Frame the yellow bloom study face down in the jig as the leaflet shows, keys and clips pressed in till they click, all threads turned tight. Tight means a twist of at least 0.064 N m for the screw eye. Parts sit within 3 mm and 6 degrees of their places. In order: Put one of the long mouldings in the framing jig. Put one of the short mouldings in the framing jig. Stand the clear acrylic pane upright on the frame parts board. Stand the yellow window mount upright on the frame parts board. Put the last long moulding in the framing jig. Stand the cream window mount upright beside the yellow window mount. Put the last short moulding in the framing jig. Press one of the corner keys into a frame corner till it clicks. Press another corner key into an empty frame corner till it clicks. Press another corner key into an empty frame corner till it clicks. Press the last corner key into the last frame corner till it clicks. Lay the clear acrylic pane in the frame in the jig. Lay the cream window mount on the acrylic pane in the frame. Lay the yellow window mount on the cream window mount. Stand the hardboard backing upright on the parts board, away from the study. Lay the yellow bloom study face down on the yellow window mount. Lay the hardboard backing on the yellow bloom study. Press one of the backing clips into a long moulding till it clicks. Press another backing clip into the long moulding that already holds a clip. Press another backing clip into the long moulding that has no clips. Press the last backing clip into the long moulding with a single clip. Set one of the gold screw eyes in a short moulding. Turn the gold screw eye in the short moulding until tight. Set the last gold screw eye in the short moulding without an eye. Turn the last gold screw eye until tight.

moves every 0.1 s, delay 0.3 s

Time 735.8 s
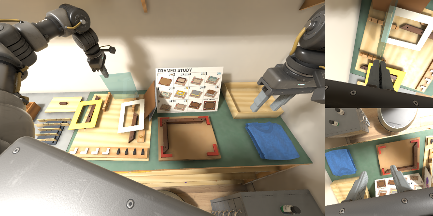C552 R575579309500600500400500492051e616493265 L424621400500599512502512401003e395546340 E520552

hold
L501499499500500500500
L501499499
L501500500
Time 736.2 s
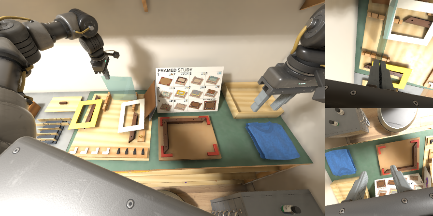C552 R575579309500600500400500492051e617493265 L424626401498599512498512401003e397546340 E520552

L503501500500501499500
L504502500e502499501
L503502500e501495500
L501501499500500499500e499495499
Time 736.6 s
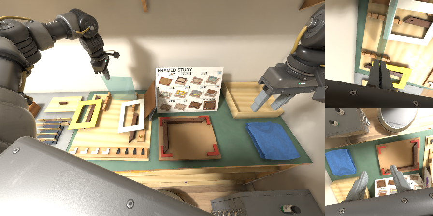C552 R575579309500600500400500492051e617493265 L424626401498599512498512401003e397546341 E520552

L500500497e497496498
L500499496e497495498
L500500496499500500500e499495499
L500501500497500500500e507495503
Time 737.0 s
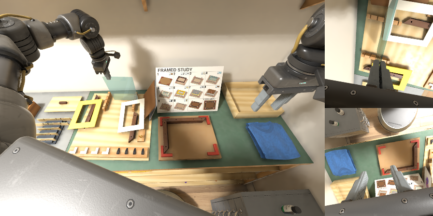C552 R575578309500600500400500492051e617493265 L425626401499599512498512401003e398545341 E520552

L500501509493500500500e528494513
L500501517490501501500e546495520
L501500518491501501500e551499520
L502499514494500501500e542503515
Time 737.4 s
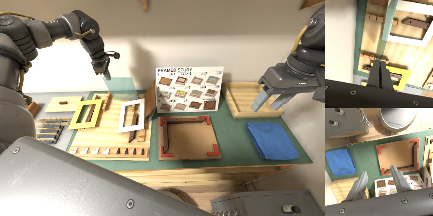C552 R575578309500600500400500492051e617493265 L425627401499599511498511401003e398543341 E520552

L501499507e522501507
Le507499502
hold
hold
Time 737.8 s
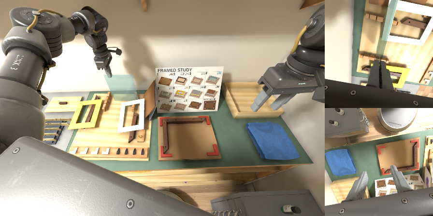C552 R575579309500600500400500492051e616493265 L425627406499600499498499400003e415543347 E520552

L500507500
L501514500
L501518500
L500516500500500500512
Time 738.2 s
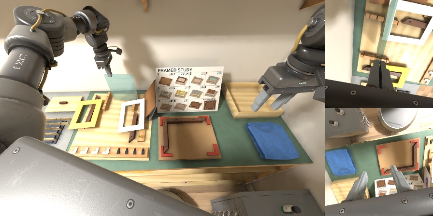C552 R575578309500600500400500492051e617493265 L425627407499600500498500400003e417543348 E520552

L499510499
hold
hold
hold
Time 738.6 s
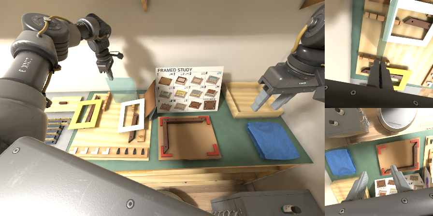C552 R575578309500600500400500492051e617493265 L425634407498600500498500400003e418546348 E520552

hold
hold
L500496500
L499490499
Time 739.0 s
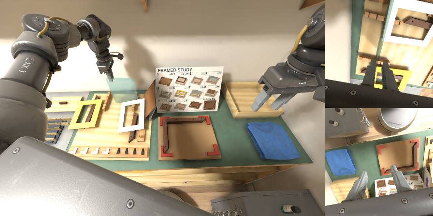C552 R575578309500600500400500492051e617493265 L425634407498600500498500400015e418547349 E520552

L496480496500497500500
L490472493500492500500
L481470486499482500500e475479490
L474474481498474500535e471478487
L472482480498468499500
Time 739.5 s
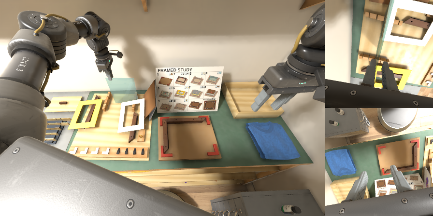C552 R575578309500600500400500492051e617493265 L424630407498600500499500400015e416544348 E520552

L474491481498464499500e471492486
L477497483498462499500e473499487
L479499484498462499500e475499487
L480500484498462498500e475499486
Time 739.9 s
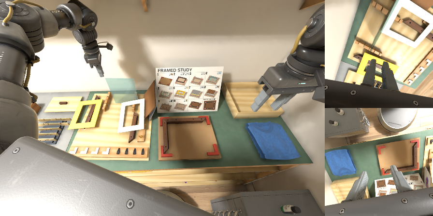C552 R575579309500600500400500492051e617493265 L415620400499600498532498405020e405537343 E520552

L479500484499462498500e474501485
L479501484499462498500e473506484
L480505485499464498500e473509483
L482519487500470499500e478512486
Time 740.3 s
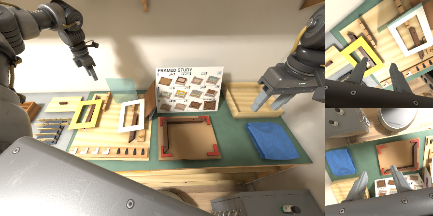C552 R575579309500600500400500492051e617493265 L406620394503600496575495434050e394536338 E520552

L485533490500478499500e481518488
L488549492500485499500
L490558493500490499500
L490563493500492500500
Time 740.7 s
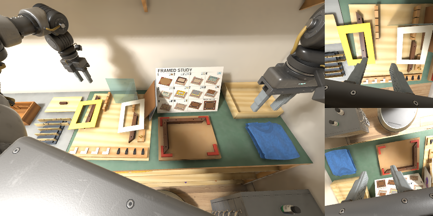C552 R575579310500600500400500492051e617493266 L398623388507600498597493478050e384539331 E520552

L490563494500493500500
L491563493501493499500
L492562494501493499500
L492558494501494500500
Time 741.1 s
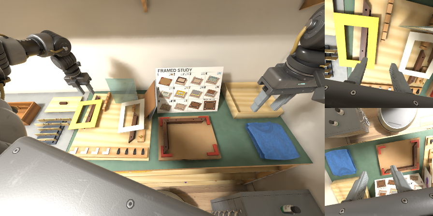C552 R575579309500600500400500492051e617493265 L394644385508600498600492495050e381551330 E520552

L494551496501496500500
L497532498
hold
hold
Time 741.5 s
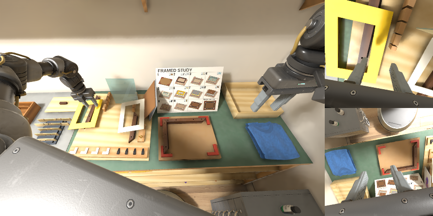C552 R575579309500600500400500492051e617493265 L390669382509600499600491505050e384565331 E520552

L500499500500500500500
hold
L500500500
L501502500
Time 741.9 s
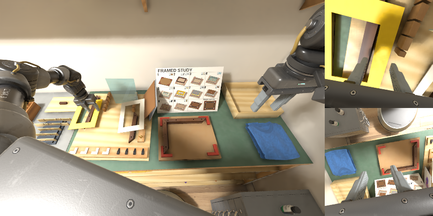C552 R575579309500600500400500492051e617493265 L389678381509600500599491507050e386570331 E520552

L503507501
L504510502501501501500
L503511501
L501508500
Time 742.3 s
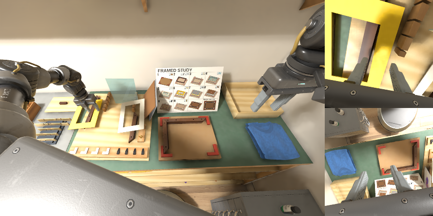C552 R575579309500600500400500492051e617493265 L389678381509600500599491507050e386570331 E520552

hold
hold
hold
L500500500
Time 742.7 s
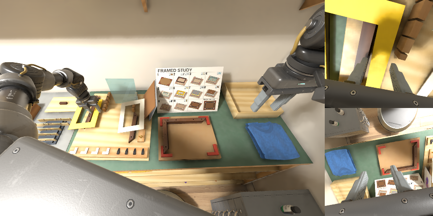C552 R575579309500600500400500492051e617493265 L390682382508600500600492506050e388573332 E520552

L501501500
L501502500
L500503500
L500503500
hold
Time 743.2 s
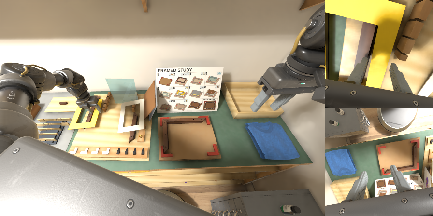C552 R575579309500600500400500492051e617493265 L390682382508600501600492506050e389574332 E520552

L500501500
hold
hold
hold
